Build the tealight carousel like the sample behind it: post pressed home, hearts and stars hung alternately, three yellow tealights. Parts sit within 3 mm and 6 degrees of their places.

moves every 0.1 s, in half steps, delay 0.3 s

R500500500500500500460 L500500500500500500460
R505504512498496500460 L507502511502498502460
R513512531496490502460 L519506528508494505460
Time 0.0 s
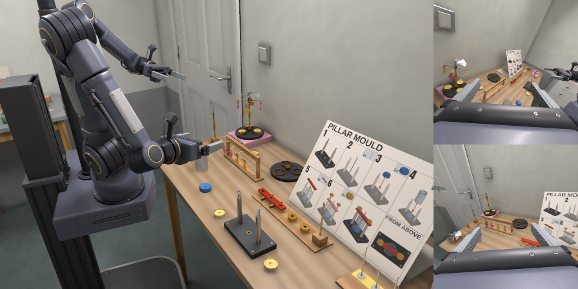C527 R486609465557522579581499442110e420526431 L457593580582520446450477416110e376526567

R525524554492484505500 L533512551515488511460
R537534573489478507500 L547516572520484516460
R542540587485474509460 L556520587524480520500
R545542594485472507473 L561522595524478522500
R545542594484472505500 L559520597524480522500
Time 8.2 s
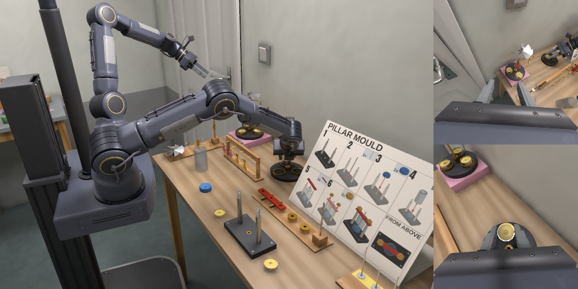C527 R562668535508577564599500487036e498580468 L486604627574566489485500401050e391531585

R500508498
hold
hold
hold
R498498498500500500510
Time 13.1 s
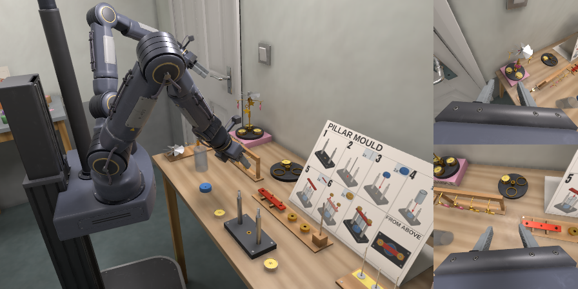C527 R515649496547580538563500422056e467541429 L486604627574566489485500401050e391531585

R469500467498540502500
R469500469498540500500
R469500469500540500500
R467500469500540502500
R467500469500540502500
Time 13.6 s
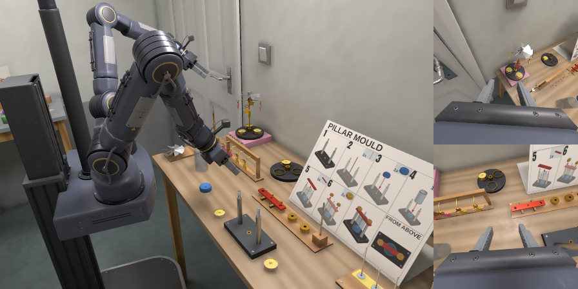C527 R507649488556581519531500405056e466540429 L486604627574566489485500401050e391531585

R467500469500540500500
R467500467500540500500
R467500467500540502500
R467500467500540502500
R467502469500538502500
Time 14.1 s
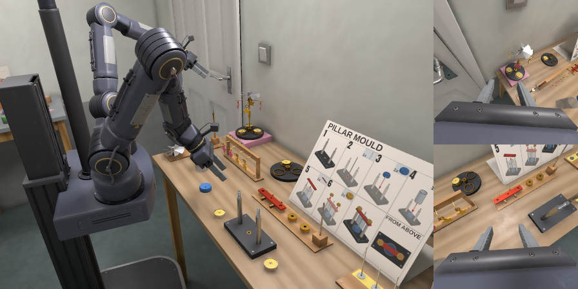C527 R499649481559581498495500400056e467540434 L486604627574566489485500401050e391531585

R467506467500540500500
R475526466500538500500
R489556465500530502500
R502570472500520502500
R508562479
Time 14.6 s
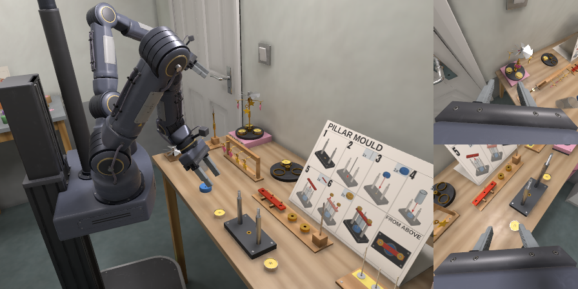C527 R490650472553582477460501408056e469540439 L486604627574566489485500401050e391531585

R507538491
R502516496
hold
hold
hold
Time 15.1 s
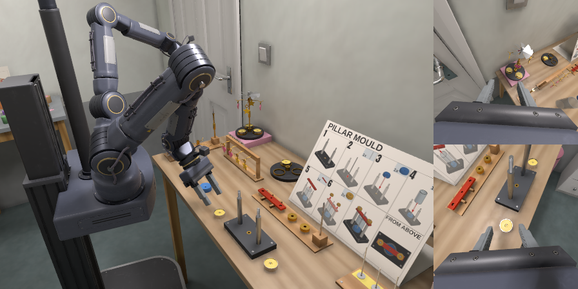C527 R490664466548582469446500416056e483552445 L487604627574566489485500401050e391531585

R505514493
R513530489e526532496
R519538486e530542495
R519538488
R513534491
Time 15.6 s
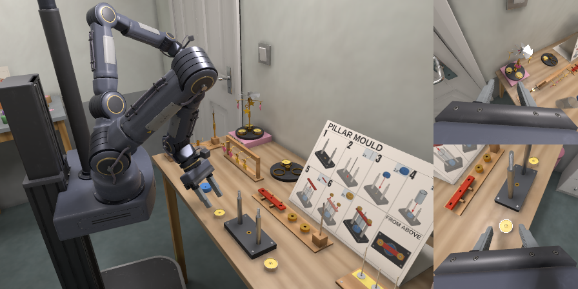C527 R491666466548582469446500416056e484553445 L486604627574566489485500401050e391531585

R505526493
R500514498
hold
hold
R498500498500502500478
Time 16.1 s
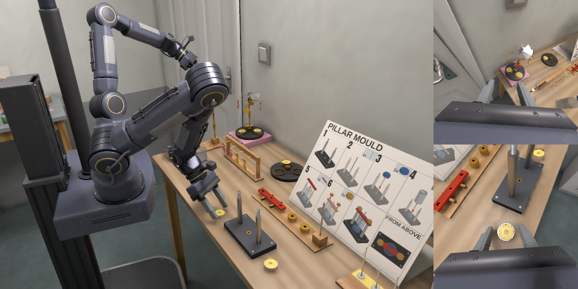C527 R495675463548582469446500416056e491562444 L486604627574566489485500401050e391531585

hold
hold
hold
hold
hold
R502496500
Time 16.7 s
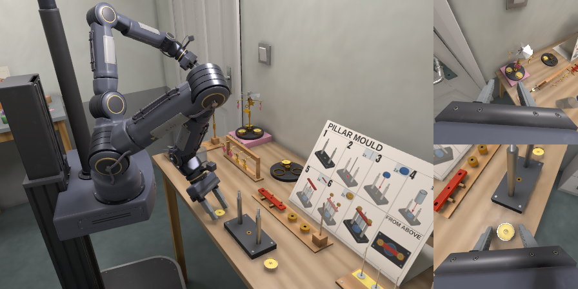C527 R495676463548582469445500416052e492563445 L486604627574566489485500401050e391531585

R508482505500498500500
R521466514500496500497
R549462532500492498500
R577468549500488500500
R592472558500484500500
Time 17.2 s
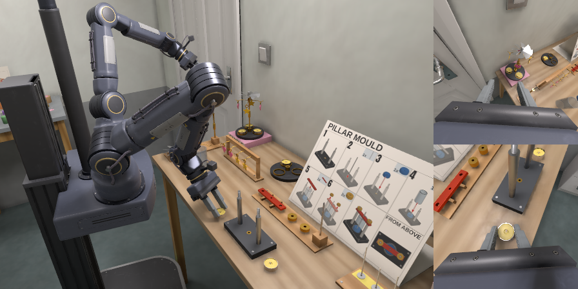C527 R496674464548582469446500416036e491562445 L487604627574566489485500401050e391531585

R594472560500484500500
R594470562500484500500
R594470562500484500500e507508507
R594470562502484498500
R592472560502484498500
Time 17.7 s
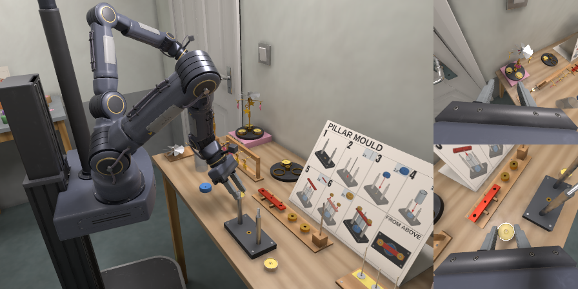C527 R515666476551582474455500411036e486555445 L487604627574566489485500401050e391531585

R592474564500484500500
R592480568500484500500
R585494573500484498500
R577508579502482498500
R566524583502482500500
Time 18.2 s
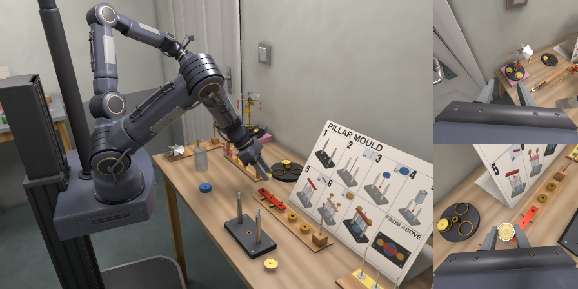C527 R540659493554582482468500405036e489558449 L486603627574566489485500401050e391531585

R555534579500484500500
R536534563500488498500
R520528544500492498500
R508516521
hold
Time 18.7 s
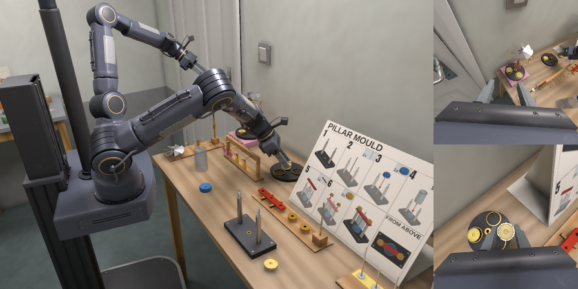C527 R560662513556582490482500402036e496572461 L487604627574566489485500401050e391531585

hold
R498500498502498500500
hold
hold
R514500495
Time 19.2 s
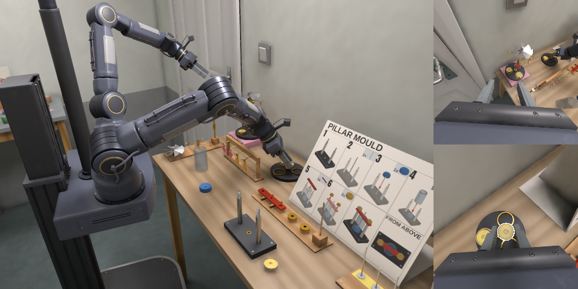C527 R563666519557582492486500401036e498577466 L486604627574566489485500401050e391531585

R530502493
R539506492
R536508495
R522512496
R510514497
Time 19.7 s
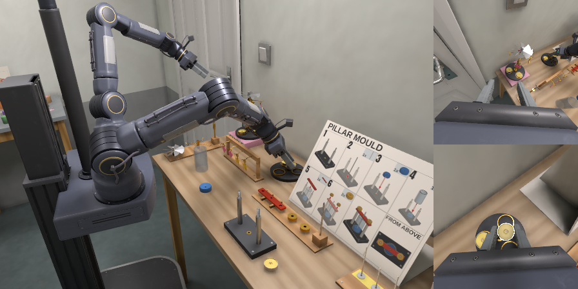C527 R566667519557582492486500401036e498578465 L486604627574566489485500401050e391531585

R502516498
R500516498
hold
R498502498
hold
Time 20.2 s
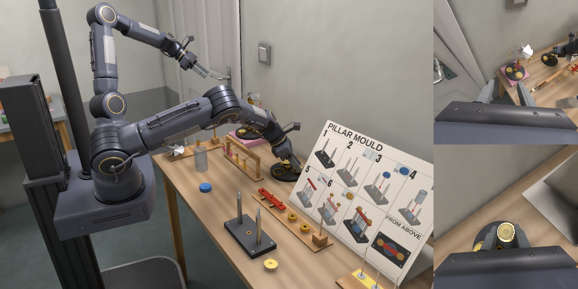C527 R572670518557582493487500401036e500583466 L486604627574566489485500401050e391531585

hold
R498498498500500500510
hold
hold
hold
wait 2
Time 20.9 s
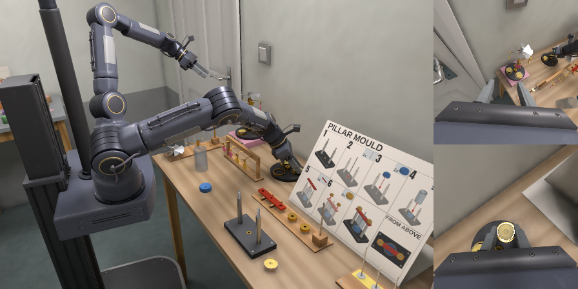C527 R572672518557582492486500401037e500584467 L486604627574566489485500401050e391531585

R492492499
R482480500
R466468503498498500500
R452460504
R448446503500498500510
R453420496
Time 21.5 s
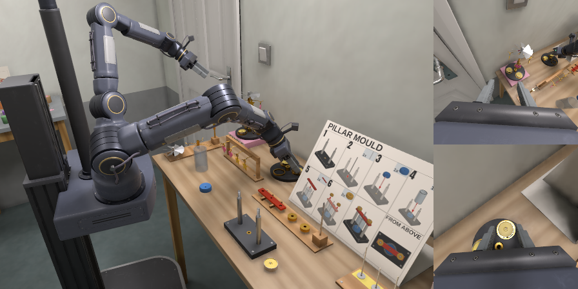C527 R569669518557582492487500401046e499582466 L487604627574566489485500401050e391531585

R464420475500490502500
R473442444500476504500
R483470417501466506500
R486486409501462506500e478472390
R488494409499462506500
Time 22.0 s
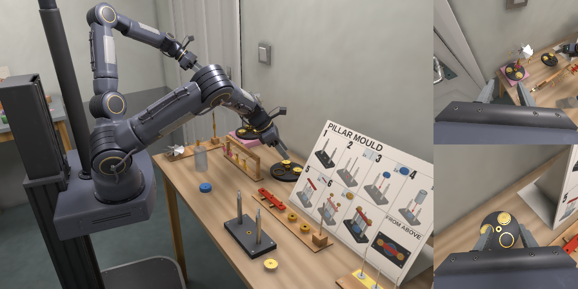C527 R558653517557582496493500400056e494567460 L486604627574566489485500401050e391531585

R488496409499462506500
R488494411498462504500
R486496409498462504500
R486496411499462506500
R486496411499462506500
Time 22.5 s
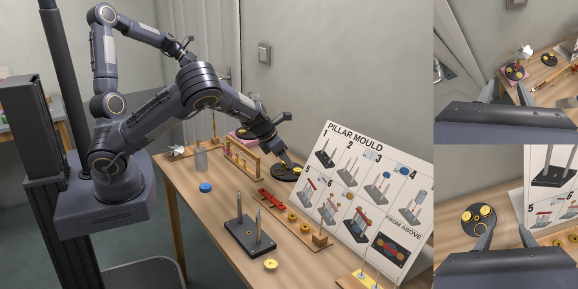C527 R555650493551585514526499404056e487559434 L486604627574566489485500401050e391531585

R486494411498462504500
R486494409496460504500
R486496407496460504500
R486498409496460504500
R486496407496460502500
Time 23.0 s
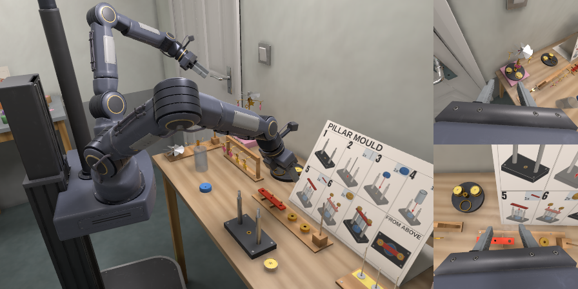C527 R551648470540587528557500418056e476561410 L487604627574566489485500401050e391531585

R484494409496460502500
R484494409496462502500
R486496409494462503500
R486496409494460503500
R484496407494460503500
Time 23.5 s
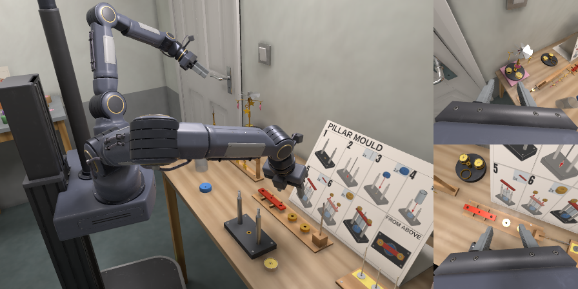C527 R547647446526589537582500443056e466572391 L487603627574566489485500401050e391531585

R482498409496460502500
R482498411494462501500
R481504421494462501500
R474514432494462501500
R469526447494462501500
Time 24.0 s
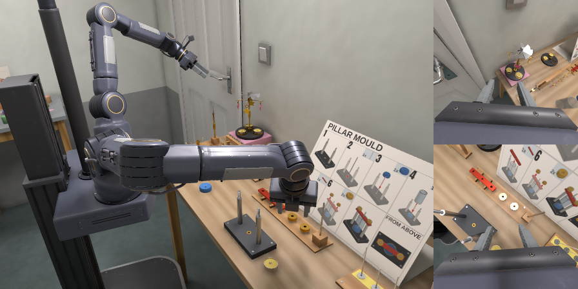C527 R543647422510591540597500475056e461581384 L487603627574566489485500401050e391531585

R462536457494460501500
R459544471494462501500
R456550484496464500500
R459548496496470498500
R468538501496478498500
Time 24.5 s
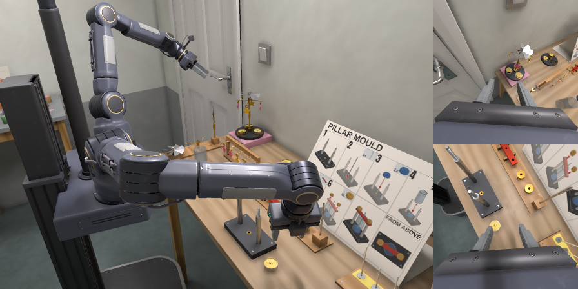C527 R536653406497593537600500509056e460587381 L487603627574566489485500401050e391531585

R478526502498486500500
R488510503
hold
hold
hold
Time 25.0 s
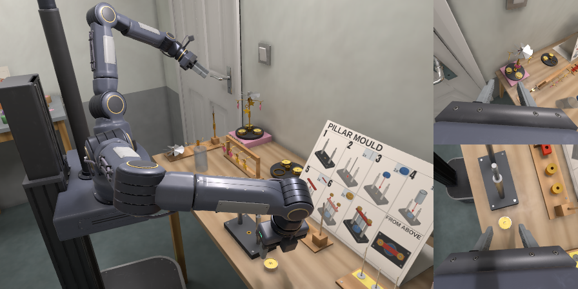C527 R528663405490594533595500530056e458591379 L487603627574566489485500401050e391531585

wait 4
R497516506
R493532513
R491544515500500498500
R493544513
R495540508
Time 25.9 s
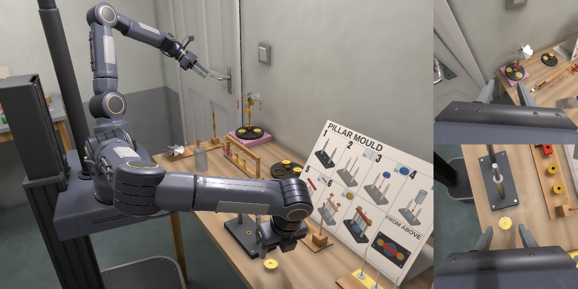C527 R528664406490594533595500530056e458591379 L487603627574566489485500401050e391531585

R497528506
R496516502
hold
hold
R498498500500500500478
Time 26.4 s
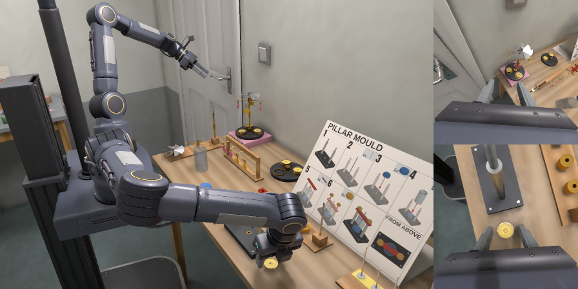C527 R526675409490594533595500530056e458596378 L487603627574566489485500401050e391531585

hold
hold
hold
hold
hold
R500494502500500500497
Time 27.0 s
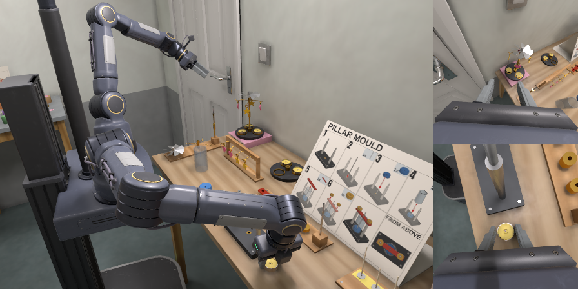C527 R526676409490594533595500530037e459597378 L487603627574566489485500401050e391531585

R502476504500504500500
R511454507500508500500
R526432520500518500500
R541420534500528500500
R550414546500536500500
R551418556500538498500
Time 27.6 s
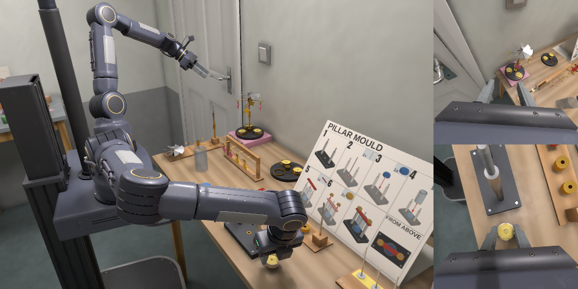C527 R528672409491594533596500527036e459594378 L487603627574566489485500401050e391531585

R544434570500538498500
R536454583500538500500
R529472598500538500500
R524486608500538500500
R518496609500538500500
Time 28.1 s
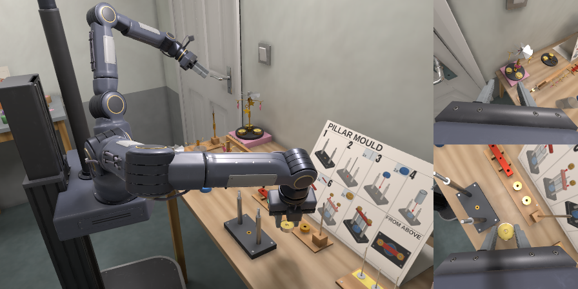C527 R540652422501594534600499497036e464583384 L487603627574566489485500401050e391531585

R516498613500538498500
R516498609500538498500
R516498613502538500500
R516498609502536500500
R514498611500536500500e546488568
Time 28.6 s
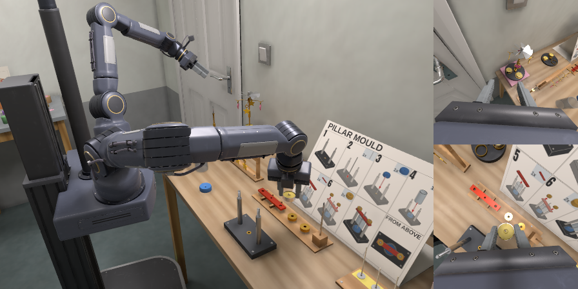C527 R547649449512594531593500464036e472576394 L487603627574566489485500401050e391531585

R514500609500538498500
R514502609500540498500
R507510606500538500500
R499520604500538500500
R490534595502540498500
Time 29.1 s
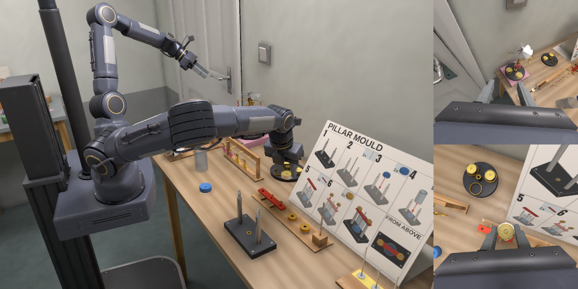C527 R551649479522594526576500435036e484572411 L487604627574566489485500401050e391531585

R482542590502540498500
R473552581500538500500
R470556567500536500500
R472550551500528500500
R479534530500518498500
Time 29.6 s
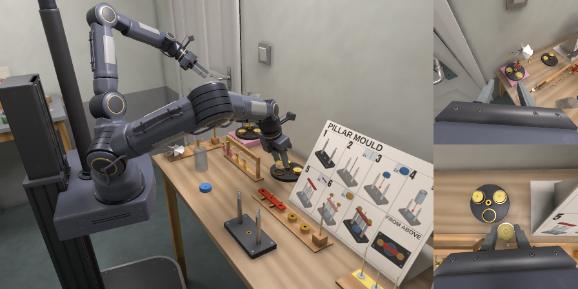C527 R551656505530594517549500413036e494570435 L486604627574566489485500401050e391531585

R487516513502510498500
R494504503502504500500
R500498498
hold
hold
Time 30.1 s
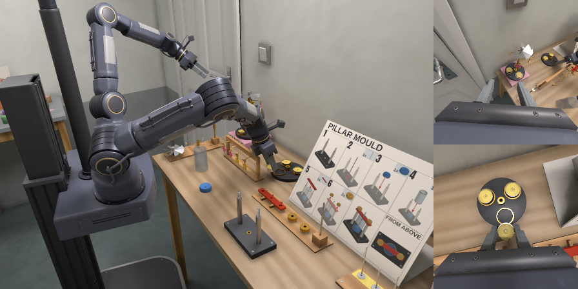C527 R545667517533594510530499405036e497573450 L486604627574566489485500401050e391531585

hold
R500498496
hold
hold
hold
R514502503
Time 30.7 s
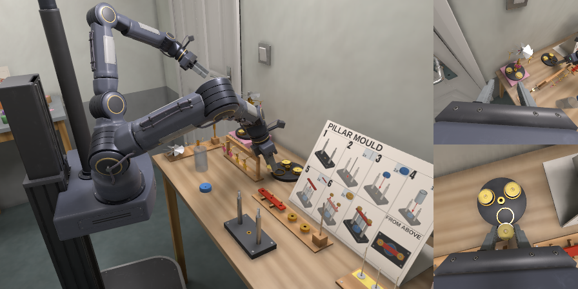C527 R546667517533594510529500404036e497573450 L486604627574566489485500401050e391531585

R529504507
R535506511500502500500
R533506511
R523510506
R510516501
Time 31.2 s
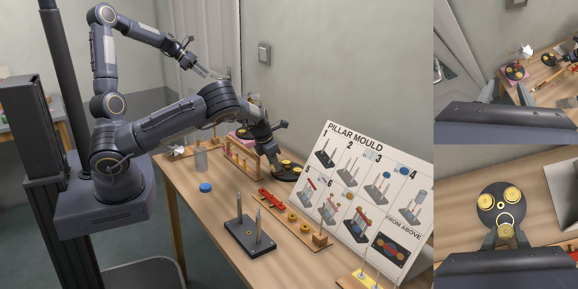C527 R550668518533594510529500404036e498575450 L486604627574566489485500401050e391531585

R502518500
R500516498
R498508498
hold
hold
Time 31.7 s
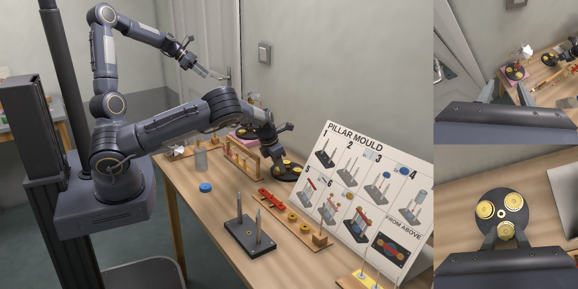C527 R554671520533594509529500404036e500580453 L486604627574566489485500401050e391531585

hold
R498500498500500500510
hold
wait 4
R494492497
R483480493
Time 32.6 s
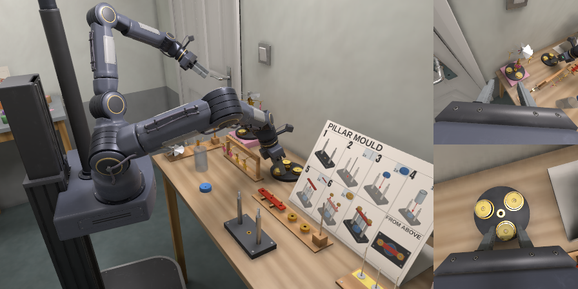C527 R554672520533594509529499404046e500581454 L486604627574566489485500401050e391531585

R467468495
R454464498502498500500
R450464523504494496488
R459460558505490488500
R466456587505488484500e490482547
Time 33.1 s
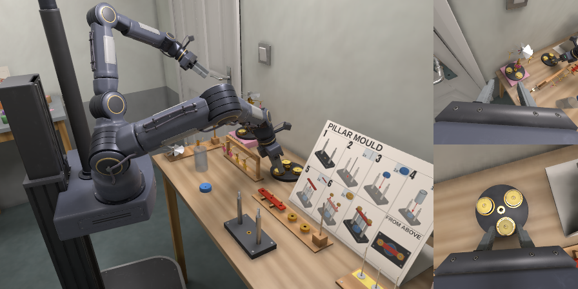C527 R551669519533594509529500404046e499577452 L487604627574566489485500401050e391531585

R464454596505488484500
R456454592507486483500
R444452587509484483500
R434454576509486483500
R424456571511486483500
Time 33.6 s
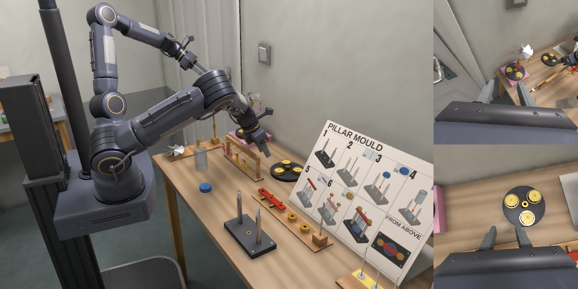C527 R540659535541590516536499407034e495570459 L486604627574566489485500401050e391531585

R419458565511486485500
R419458561509486485500
R419458559509486485500
R415458564511486485500
R417458562511486485500e473486541
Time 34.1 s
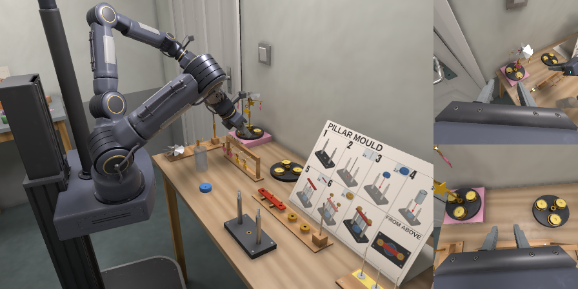C527 R523647556551581529548500413034e488561471 L486604627574566489485500401050e391531585

R415456562511486485500e472490543
R415458564511486485500
R415464566511486487500
R427488565511486487500
R451526559509490489500
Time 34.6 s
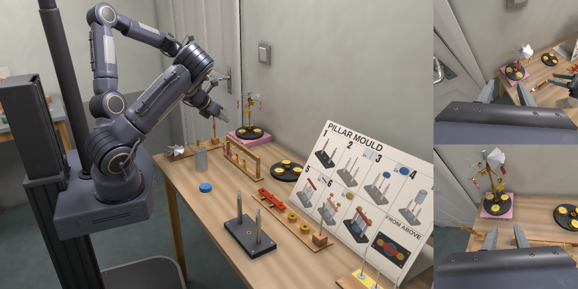C527 R501636573557570542559500419034e481556481 L486604627574566489485500401050e391531585

R478550544505494493500
R496548526504496498500
R503532508
R502516500
R500502498
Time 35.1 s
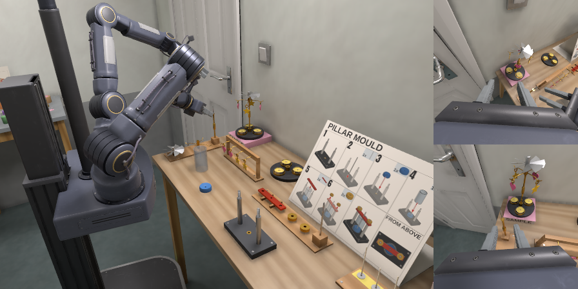C527 R486638589559561553567500425034e475560496 L486604627574566489485500401050e391531585

hold
hold
R511512511
R524524524
R529528528
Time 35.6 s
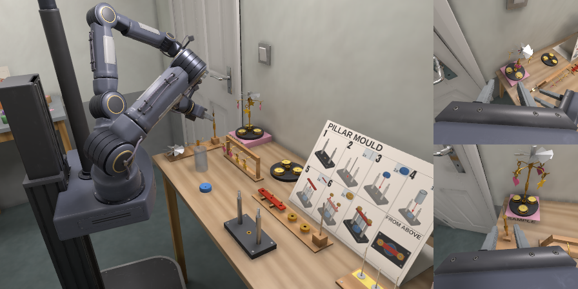C527 R487642591559560554567500426034e476563498 L486604627574566489485500401050e391531585

R524522520
R513512511
hold
hold
R498498496500500500466
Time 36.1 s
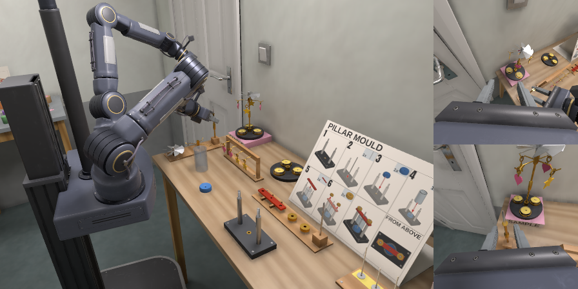C527 R493648596559561553567500426034e477569502 L486604627574566489485500401050e391531585

hold
hold
hold
hold
hold
hold
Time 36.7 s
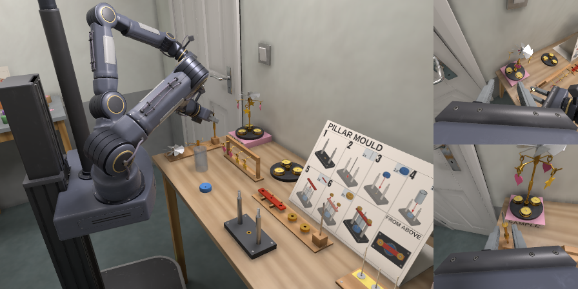C527 R493648596559561553567500426018e477570502 L486604627574566489485500401050e391531585

hold
R498496498
R498482498
R498466498
R500456498
R500452498
